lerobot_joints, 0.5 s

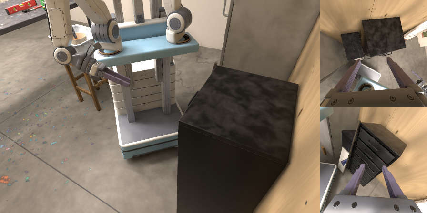R joints 33 23 139 69 66 -3, 593 -141 935, 30 82 -49, 93 -14 34, 53. L joints 48 -17 96 18 88 172, 516 336 1223, 38 -4 -93, 57 -78 26, 80. Torso joints 633. Camera 1258 -153 1390, -72 15 -68, 25 97 -5
{"right_j1.pos": 32.7, "right_j2.pos": 23.0, "right_j3.pos": 139.0, "right_j4.pos": 68.7, "right_j5.pos": 65.8, "right_j6.pos": -3.4, "right_grip.pos": 66, "left_j1.pos": 48.1, "left_j2.pos": -17.2, "left_j3.pos": 96.1, "left_j4.pos": 17.8, "left_j5.pos": 87.7, "left_j6.pos": 171.8, "left_grip.pos": 100, "t1.pos": 632.6}

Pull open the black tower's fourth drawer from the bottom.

{"right_j1.pos": 16.2, "right_j2.pos": 49.6, "right_j3.pos": 137.6, "right_j4.pos": 96.9, "right_j5.pos": 58.3, "right_j6.pos": -48.5, "right_grip.pos": 50, "left_j1.pos": 48.0, "left_j2.pos": -17.2, "left_j3.pos": 96.1, "left_j4.pos": 17.7, "left_j5.pos": 87.7, "left_j6.pos": 171.9, "left_grip.pos": 100, "t1.pos": 632.6}
